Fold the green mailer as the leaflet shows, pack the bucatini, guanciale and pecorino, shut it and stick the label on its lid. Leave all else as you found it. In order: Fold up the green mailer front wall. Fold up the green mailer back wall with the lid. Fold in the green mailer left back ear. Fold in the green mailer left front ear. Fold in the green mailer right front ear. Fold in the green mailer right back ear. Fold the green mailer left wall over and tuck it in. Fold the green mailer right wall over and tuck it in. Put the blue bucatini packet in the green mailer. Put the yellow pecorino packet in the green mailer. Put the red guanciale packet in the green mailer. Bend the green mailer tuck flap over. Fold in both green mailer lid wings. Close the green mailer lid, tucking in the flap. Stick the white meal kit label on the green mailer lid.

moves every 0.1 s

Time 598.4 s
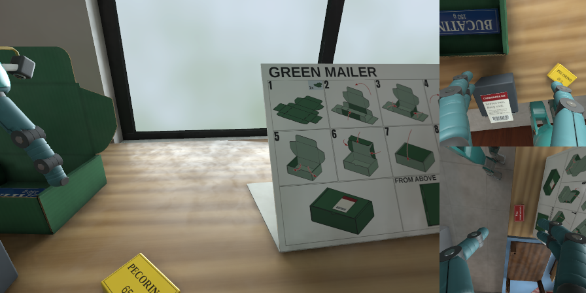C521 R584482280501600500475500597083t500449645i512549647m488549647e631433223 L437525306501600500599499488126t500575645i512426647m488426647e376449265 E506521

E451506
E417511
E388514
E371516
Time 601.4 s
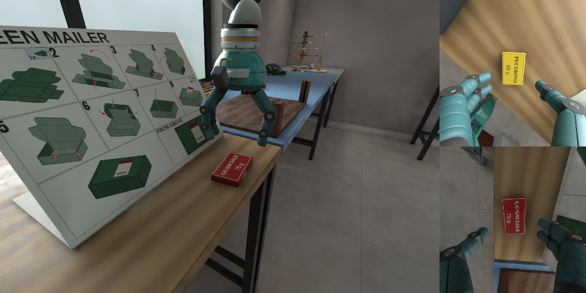C527 R511537342501600500408501539083t500449645i512550647m488549647e578447337 L439537251500600499477501597072t500546646i512457647m488457647e394459194 E454528

Lt500503500i500496500m500496500
hold
hold
R499500500 L499500500
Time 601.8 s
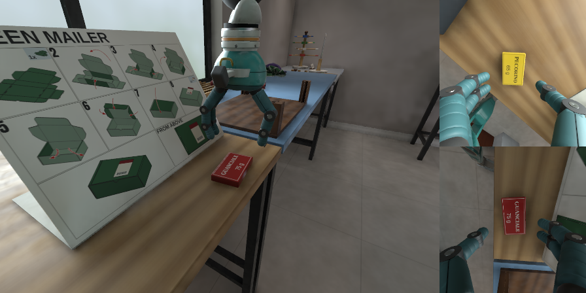C527 R511537342501600500408501539083t500449645i512550647m488549647e578446337 L439537251500600499478501597078t500548646i512453647m488454647e394459194 E454528

hold
hold
hold
R499517500 L499518500
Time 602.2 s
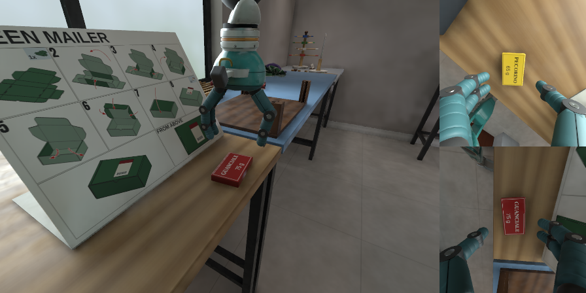C527 R510538342501600501408500539083t500449645i512550647m488549647e578447337 L438537251500600500478500597078t500548646i512453647m488453647e394459194 E454528

R498534500500501500500 L497535500
R498539501 L497539500
R499533501 L499532501
R500522500 L500522499
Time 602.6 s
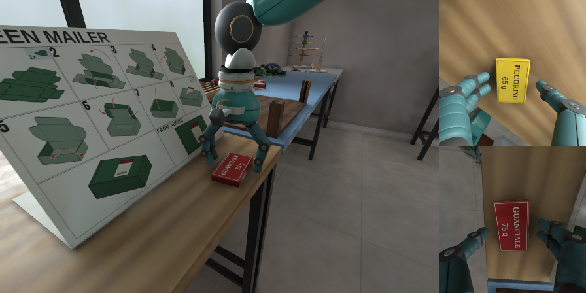C527 R510554342501600500408501540083t500449645i512550647m488549647e573453339 L438553251501600499477501597078t500548646i512453647m488453647e394469195 E454528

R500511500 L501512499501499500500
R500504500 L500504500
L500502500
hold
hold
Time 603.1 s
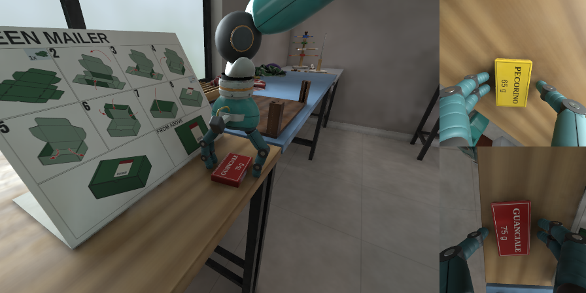C527 R510555342500600501408500540083t500449645i512550647m488550647e572455340 L437554251501600499477501597078t500548646i512453647m488453647e394471195 E454528

R500500500t500505500i500495500m500495500 L500500500t500495500i500505500m500505500
R500498500 L500498500
Rt500505500
R500498500i500495500m500495500 L500498500i500505500m500505500
Ri500495500m500495500 Lt500498500i500505500m500505500
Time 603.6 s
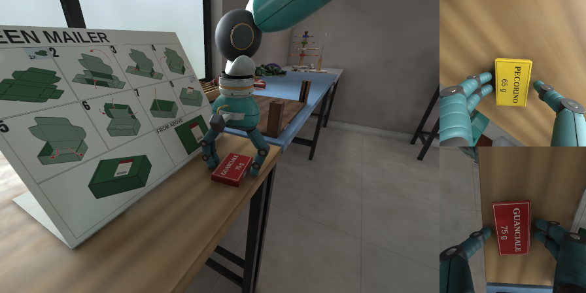C527 R510555342501600500408501540073t500454645i512545647m488545647e572455340 L438554251501600500477500597069t500544646i512457647m488458647e394470195 E454528

Rt500496500i500495500m500495500 Lt500497500i500505500m500505500
Rt500496500i500495500m500495500 Lt500496500i500505500m500505500
Ri500495500m500495500 Lt500496500i500505500m500505500
Ri500495500m500495500 Lt500495500i500505500m500505500
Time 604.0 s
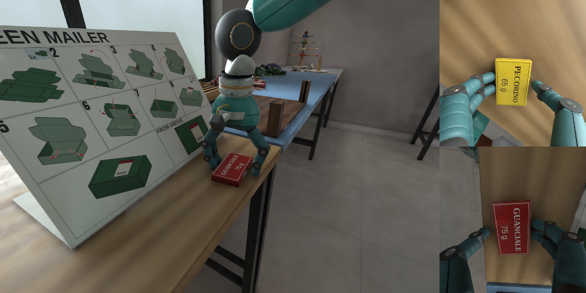C527 R510555342501600500408501540070t500451645i512539647m488539647e572455340 L438554251501600500477500597060t500540646i512463647m488463647e394470195 E454528

Ri500495500m500495500 Lt500495500i500505500m500505500
Ri500495500m500495500 Lt500495500i500505500m500505500
Ri500495500m500495500 Lt500494500i500505500m500505500
Ri500495500m500495500 Lt500498500i500501500m500501500
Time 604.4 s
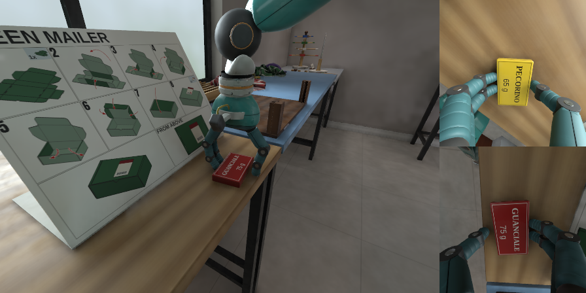C527 R510555342501600500408501540066t500451645i512534647m488534647e572455340 L438554251501600500477500597052t500536646i512467647m488467647e394470195 E454528

R500499500i500495500m500495500 L500499500t500493498i500504499m500504499
R500494500i500495500m500495500 L500495500t500488497i500508498m500508498e500493501
R500487500i500495500m500495500 L500488500t500485496i500511497m500511497
R500478500i500495500m500495500 L500478500t500487497i500511498m500511498
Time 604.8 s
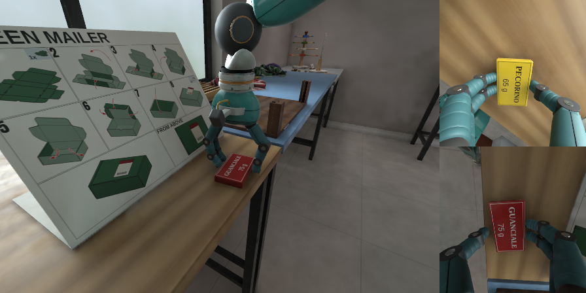C527 R510552342501600501408500540060t500451645i512529647m488529647e573453339 L437551251501600500477500597050t500535645i512468647m488468647e394468195 E454528

R501471499i500495500m500495500e508484496 L500473500t500486497i500512498m500512498
R500464500i500495500m500495500 L500476500i500511498
R500459500i500495500m500495500 L501482500
R500456500i500495500m500495500 L500484500
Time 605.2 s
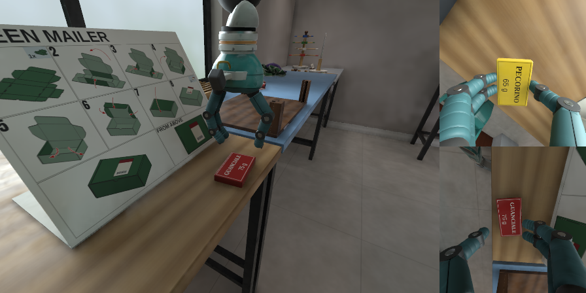C527 R510536342501600501408500540055t500451645i512523647m488523647e578446337 L438541251501600500477500597049t500534645i512468646m488468647e393462194 E454528

R500457500i500495500m500495500 L500485500
R500457500i500495500m500495500 L500486500
R500457500i500495500m500495500 L500486501
R500456500i500495500m500495500 L500485501
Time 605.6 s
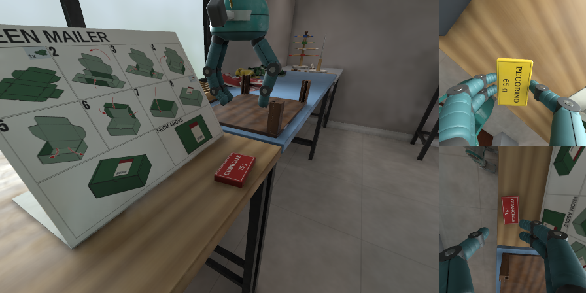C527 R510516342501600501408500540049t500451645i512518647m488518647e582440334 L438534251501600500477500597049t500534645i512468646m488468647e393458193 E454528

R500456500i500495500m500495500e504486495 L500485500
R500457500i500495500m500495500e503487494 L500485499
R500457500i500495500m500494500e502490495 L500485500
R500458500i500495500m500494500e499490496 L500486500
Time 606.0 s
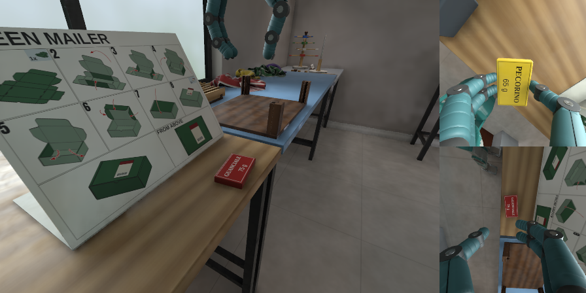C527 R510497342501600501409500540044t500451645i512512647m488512647e584436332 L437528251500600500477500597049t500534645i512468646m488468647e394455192 E454528

R500460500i500495500m500494500 L500487500
R500474500i500494500m500494500 L500491500
Rt500502500i500497500m500498500 L500497500
Rt500506500i500497499m500497499
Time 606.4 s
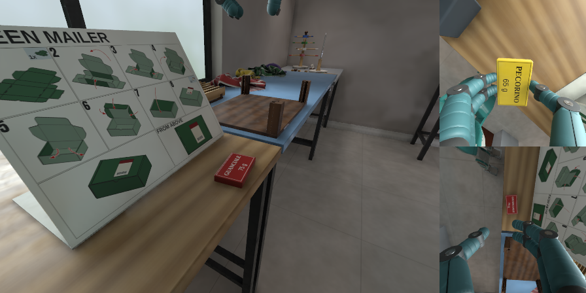C527 R510486342501600501409501541038t500451645i512506647m488506647e583433331 L438524251500600500477500597049t500534645i512468646m488468647e394452191 E454528

Rt500504500i500498500
Rt500505500i500498500m500498500
R500500500t500505500
Rt500505500
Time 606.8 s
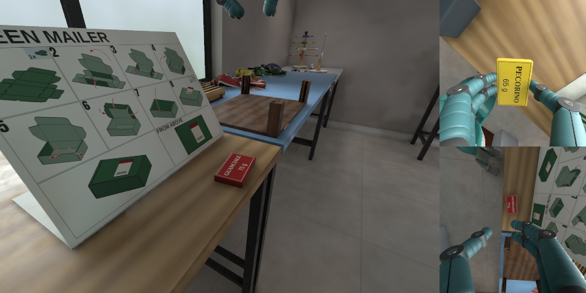C527 R510486342501600501409501541030t500457645i512505647m488504647e583433331 L437524251500600500477500597049t500534645i512468646m488468647e394452191 E454528

Rt500505500
Rt500505500
Rt500505500
Rt500505500
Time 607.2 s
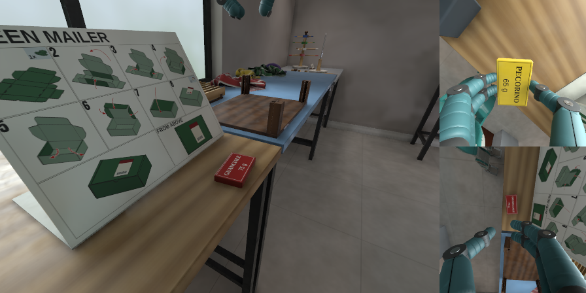C527 R510486342501600501409501541024t500463646i512504647m488504647e583433331 L437524251500600500477500597049t500534645i512468646m488468647e394452191 E454528

Rt500505500
Rt500505500
Rt500505500
Rt500505500
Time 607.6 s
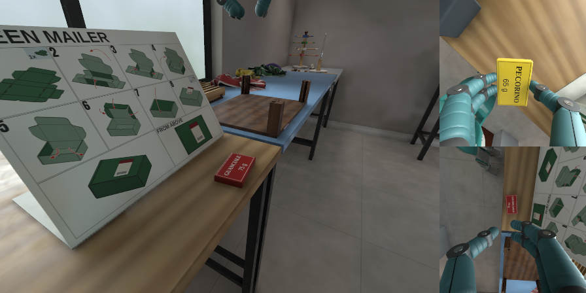C527 R510486342501600501409501541019t500468646i512504647m488504647e583433331 L437524251501600500477500597049t500534645i512468646m488468647e394452191 E454528

Rt500505500
Rt500505500
Rt500505500
Rt500505500
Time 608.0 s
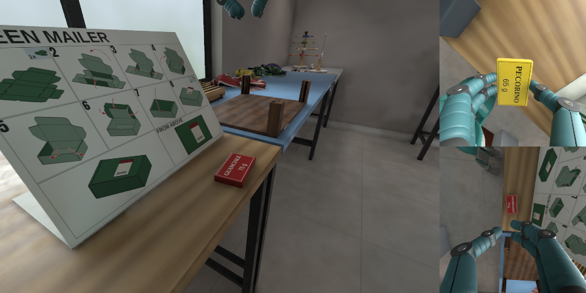C527 R510486342501600501409501541013t500474646i512504647m488504647e583433331 L437524251501600500477500597049t500534645i512468646m488468647e394452191 E454528

Rt500505500
Rt500505500
Rt500505500
Rt500505500
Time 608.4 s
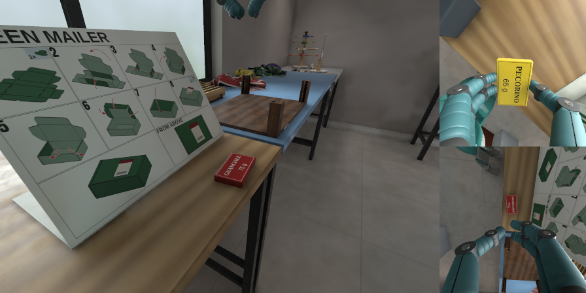C527 R510486342501600501409501541007t500480646i512504647m488504647e583433331 L437524251501600500477500597049t500534645i512468646m488468647e394452191 E454528

Rt500505500
R500502500t500502500i500512500m500512500
R500509500t500492500i500518500m500521500
R500517500t500483500i500524500m500527500
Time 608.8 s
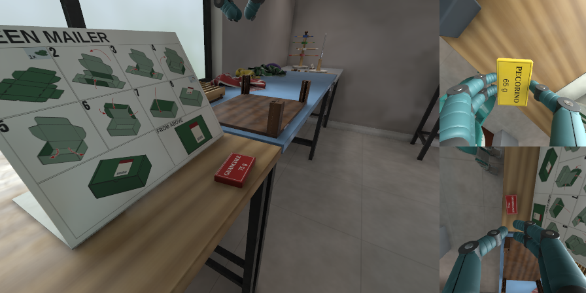C527 R510488342501600501409501541012t500482646i512512647m488512647e583433331 L437524251501600500477500597049t500534645i512468646m488468647e394452191 E454528

R501520500t500476500i500527500m500530500
R501520500t500476500i500526500m500526500
R501520500i500520500
R501521499
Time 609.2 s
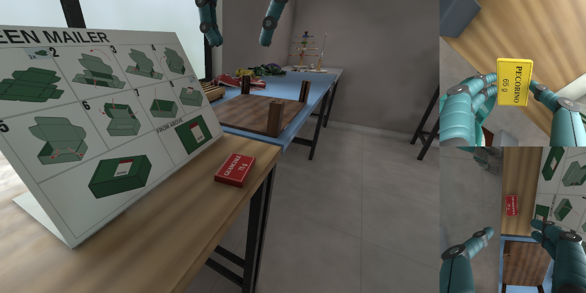C527 R510496342501600501409501540068t500456646i512541647m488542647e584435332 L437524251501600500477500597049t500534645i512468646m488468647e394452191 E454528

R501521500
R501520500
R500520500
R500520499
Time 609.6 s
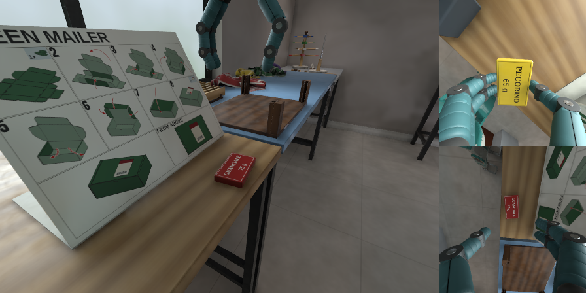C527 R510506342501600500409501540075t500453646i512546647m488546647e584438332 L437524251501600500477500597049t500534645i512468646m488468647e394452191 E454528

R501520499
R501520500
R500520500
R501520499
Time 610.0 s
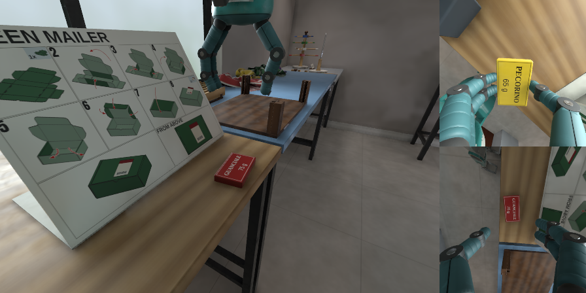C527 R511515342501600500409501540075t500453646i512546647m488546647e583440334 L437524251501600500477500597049t500534645i512468646m488468647e394452191 E454528

R501520500
R501520500e497502502
R501520500
R500519500
